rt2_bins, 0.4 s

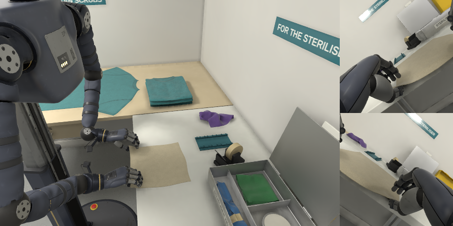R 309 -67 868, 60 24 -77, 71 29 64, 18, tips 15 30 124, 21 63 125, 4 64 125, -12 62 121, -27 64 109. L 262 130 868, 64 5 -76, -76 -5 -64, 18, tips 15 -31 124, 21 -64 125, 4 -65 125, -13 -62 122, -28 -64 110. Base. Camera 496 -663 1611, -6 83 -56, 100 6 -1

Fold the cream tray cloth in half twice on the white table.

0 129 128 136 128 128 128 205 128 128 128 128 128 128 128 128 128 128 128 128 128 128 128 128 128 136 128 128 128 204 128 130 129 128 127 129 128 129 128 128 125 128 128 125 128 128 128 128
